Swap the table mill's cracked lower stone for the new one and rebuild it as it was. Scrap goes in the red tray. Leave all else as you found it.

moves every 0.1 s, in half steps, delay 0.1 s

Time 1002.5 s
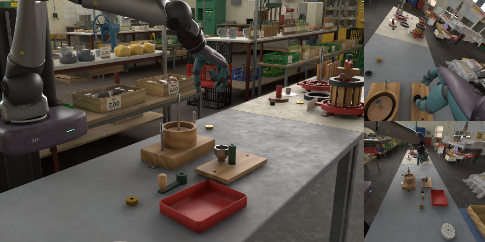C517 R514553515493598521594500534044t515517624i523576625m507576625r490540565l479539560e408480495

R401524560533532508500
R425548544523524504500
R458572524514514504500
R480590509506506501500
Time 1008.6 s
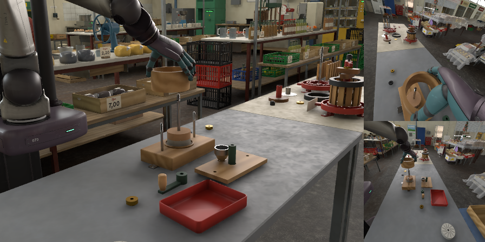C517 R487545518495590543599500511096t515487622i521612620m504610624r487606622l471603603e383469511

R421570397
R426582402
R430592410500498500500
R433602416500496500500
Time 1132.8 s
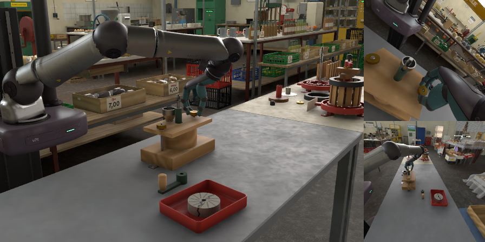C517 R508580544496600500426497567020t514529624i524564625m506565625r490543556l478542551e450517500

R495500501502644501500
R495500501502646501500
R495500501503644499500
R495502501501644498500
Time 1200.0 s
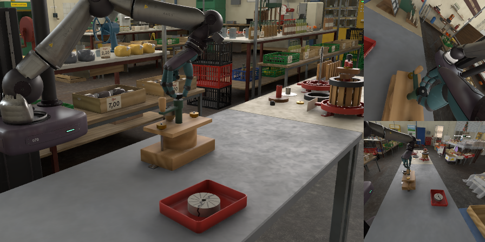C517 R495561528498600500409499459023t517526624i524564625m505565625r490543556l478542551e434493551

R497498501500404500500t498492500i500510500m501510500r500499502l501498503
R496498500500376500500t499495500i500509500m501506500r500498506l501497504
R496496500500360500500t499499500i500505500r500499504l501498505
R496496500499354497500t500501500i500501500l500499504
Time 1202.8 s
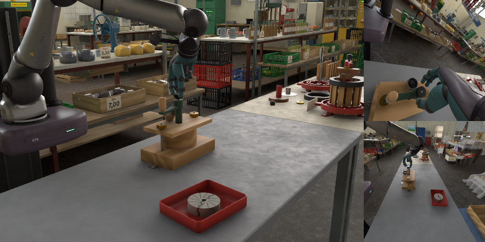C517 R495560529501600501460500592039t515520624i524574625m506574625r490540566l479539559e421485500

R497500498496396502500
R498500499496432502500
R497500501497464501500
hold
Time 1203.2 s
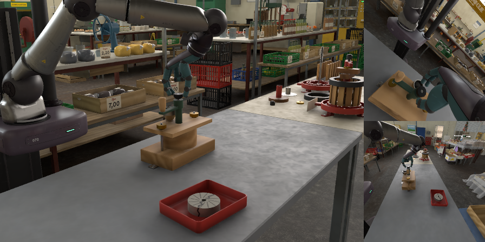C517 R495561529500600501416500554039t515520624i524574625m506574625r490540566l479539559e434494503

hold
hold
Rt500501500m500499500
Rt500505500i500496500m500495500
hold
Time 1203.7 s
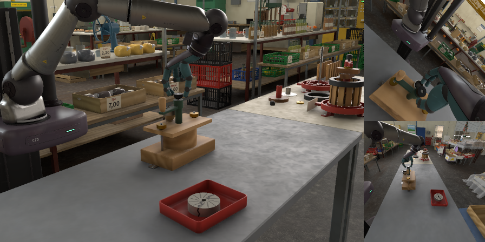C517 R495561529500600500414500551038t515520624i524574625m506573625r490540566l479539559e435495504

Rt500505500i500496500m500495500
Rt500504500i500496500m500495500
Rt500501500i500496500m500495500
Rt500499500i500496501m500495500
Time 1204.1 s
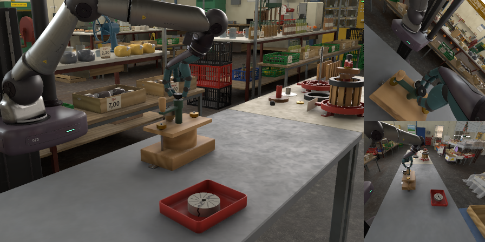C517 R495561529500600500414500551028t515525625i524569625m506567625r490540566l479539559e435495504

Ri500496501m500495500
Ri500495500m500500499
Ri500493499
Rt500508498i499495498m500495498
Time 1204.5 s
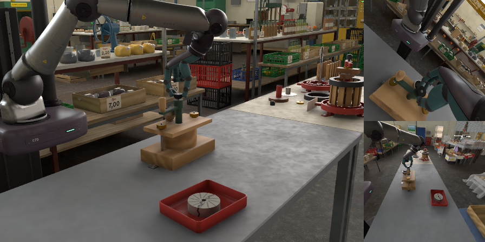C517 R495561529500600500414500551025t515524625i524564626m506564625r490540566l479539559e435495504

Rt501516496i498492497m500491497r500500497l500500498
R498498499t502523493i497488496m500488496
R498498499500516500500t502520494i498489496r500500497l501500497
R498498499500538500500r500500497l501501497
R498498499500574500500t501520494i498488496r500500497
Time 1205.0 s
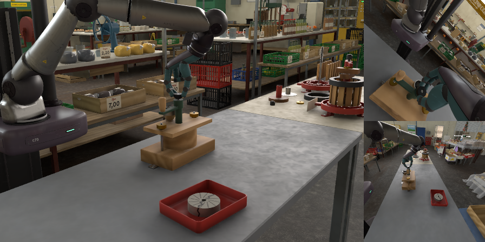C517 R495561529500600500415500553021t515527624i524563625m506563625r490540563l479539557e435495503

R498498499500608500500t502523493i498487496m499488495r500500497l500500498
R498498499500632500500t503526491i497486495m499486494r500500497l500500498
R498498499500644500500t503527491i497486495l500500498
R497498501501646498500m500486494r500501498l500501498
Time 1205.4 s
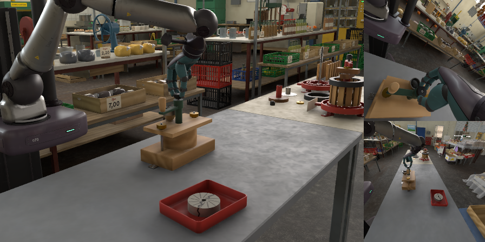C517 R495561529500600500457500590020t514527624i525562625m506562625r490540560l479539554e425488500

R498498499501648498500r500501498
R497498498501648498500
R497498498500648500500t505528490r500501499l500501499
R497498498501634498500
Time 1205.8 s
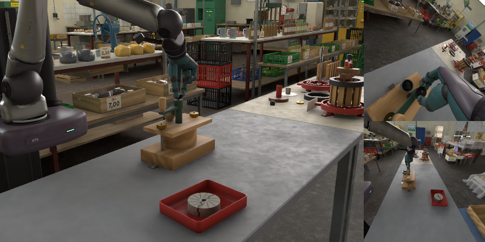C517 R495561529500600500543501590020t514527624i524562625m506562625r490541557l479540552e406475507

R494498499501610498500
R494498499499592497500r499501499l500501499
R496498500500582500500
R495498501500576500500
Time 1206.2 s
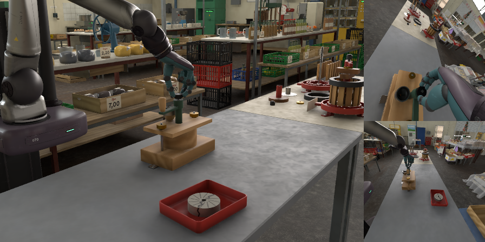C517 R495561529499600500592501539020t514527624i524563625m506562625r490542557l478542551e393469520

R495498501500572500500
R495498501498570499500e490496545
R495498501498568499500
R493498503498572499500
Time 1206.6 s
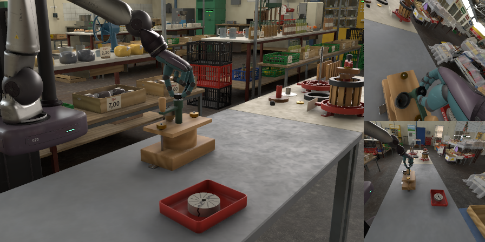C517 R495561528499600500600501495020t515527624i524563625m506562625r490542556l478542551e389468527

R496498502498578499500
R496498502498582499500t504526491i497485495m500485493r500501500
R496498502498588499500
R496498502500608500500e557518553
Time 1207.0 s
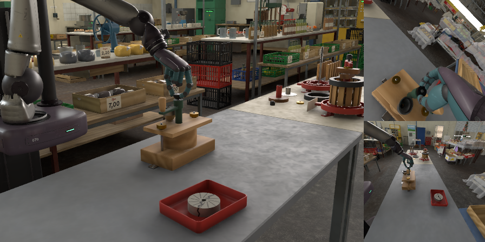C517 R495561528500600500588500452020t514528624i524563625m506563625r490542556l478542551e391468532

R496498502500628500500
R496498502499642502500
R496498502497646501500
R496498502499646502500
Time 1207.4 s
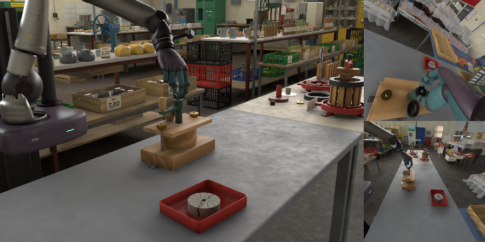C517 R495561528500600501534501406020t514527624i525563625m507563625r490543556l478542551e403472542

R498498503499646502500
R498498503500646500500t506527491
R498498503499640502500
R498498503500618500500
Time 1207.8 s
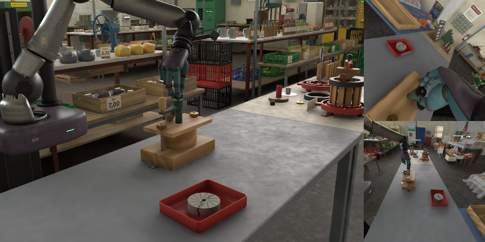C517 R495561528501600500448500415020t514527624i525563625m507563625r490543556l478542551e422483550

R499498502502588501500
R499498502502552501500
hold
hold
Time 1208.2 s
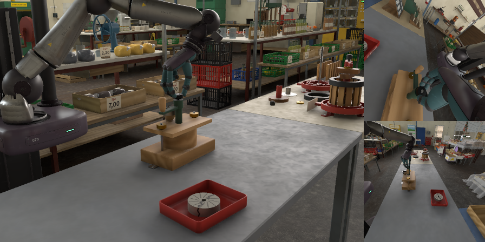C517 R494561529500600500409500458020t516527624i525563626m507562625r490543556l478542551e433491549

hold
Rt503525491i497486495
Rt502512497i499493498m499493497
R498496499500494500500t500499500i500501500m500501500
R498496499500474500500t500498500i500502500m500502500
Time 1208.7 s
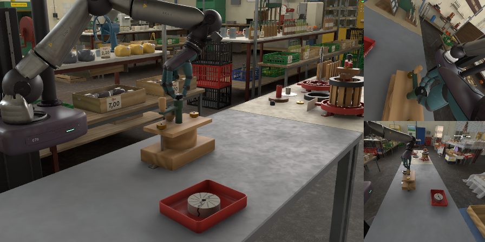C517 R494561529500600500408500461021t516527624i525563626m507563625r490543556l478542551e433491549

R497496501500448500500t500496500i500504500m501504500
R497498501500412500500t500492500i500510500m500509500r500499502l500499502
R497498501500382500500t500493500i499508500m500509500r500499504l500499503
R497498501500362500500t500497500m500505500r500497505l501498506
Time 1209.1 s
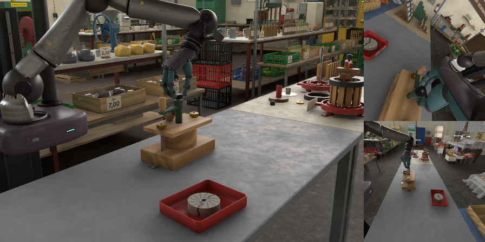C517 R495561529500600500422500438031t516523624i525569626m507568625r490543556l478542551e429488550

R497498501498354499500m500501500r500499506l501499503
R496498502498352499500t499501500
R496498502498352499500r500500504l500500502
R496498502500354500500r500500502
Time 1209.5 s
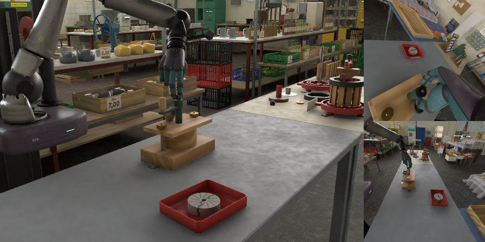C517 R495561528500600500485500401039t516519624i524574626m507574626r490540563l478540556e411477547

R496498502501358498500t500501500r500500502
R495498501501376498500r500500501l500500501
R496498500499394497500
R497498501499410497500l501500501
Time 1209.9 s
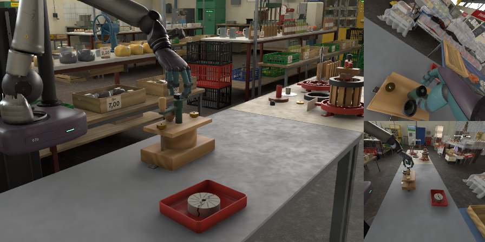C517 R495561529499600501573501431038t515520624i524574626m507574626r490540566l478540558e394469536

R498498499501418498500
R497498498501426498500
R498498496501430498500l500499501e495498462
R499498497501432498500
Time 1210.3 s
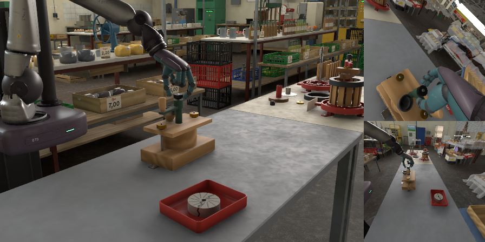C517 R494561529499600500596501472038t515520624i524574626m507574626r490540566l479540559e389468530

R499498497500430500500
R498498499501426498500
R498496499501422498500
R498496499501420498500
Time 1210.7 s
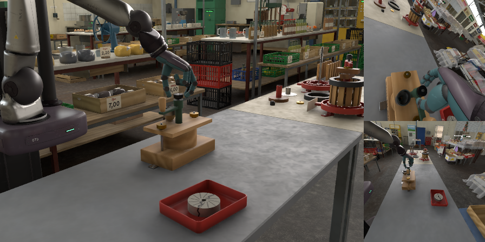C517 R494561529499600500598501519038t515520624i524574626m507574626r490540566l478539559e390468524

R500498500501408498500
R499500502501386498500
R497500501501368498500
R497498498503358499500
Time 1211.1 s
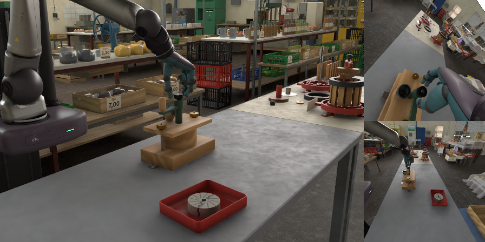C517 R495561529499600499573501568038t515520624i524574626m507574626r490540566l478539559e398471515

R497498498502354501500
R497500498500354500500
R497502498499354502500
R497502498499354502500
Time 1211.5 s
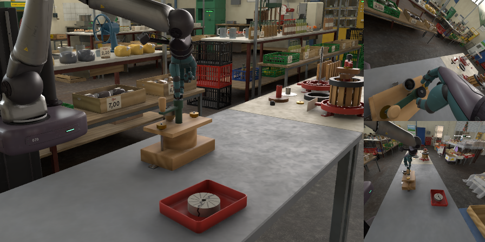C517 R495561529501600500495500600038t515520624i524574626m507574626r490540566l478539559e416481502

R497502498499366502500
R497500498497392501500
R497500498497426501500
hold
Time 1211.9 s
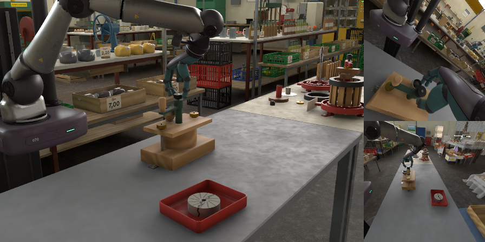C517 R495561529500600501429499570038t515520624i524574626m507574626r490540566l478539559e432493501

R497500501
R497498501497496501500
hold
hold
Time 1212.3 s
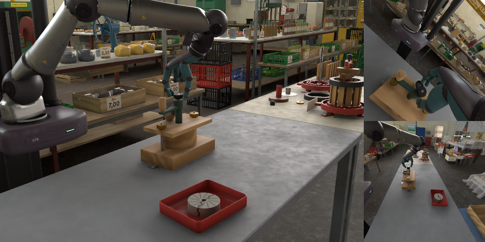C517 R495561529500600500414500552038t515520624i524574626m507574626r490540566l478539559e435495503

hold
Rt500505500i500494500m500494500
hold
Ri500494500m500494500
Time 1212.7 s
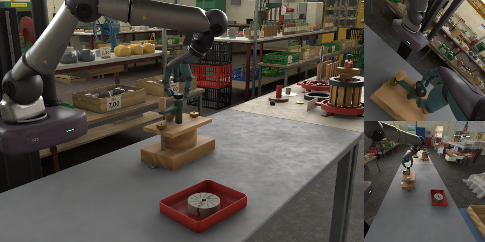C517 R495561529500600500414500551033t515523624i524571626m507570626r490540566l478539559e435495503

Rt500504500i500494500m500494500
Rt500504500i500494500m500494500
Rt500499500i500493500m500494500
Rt500506499i499496499m499497499
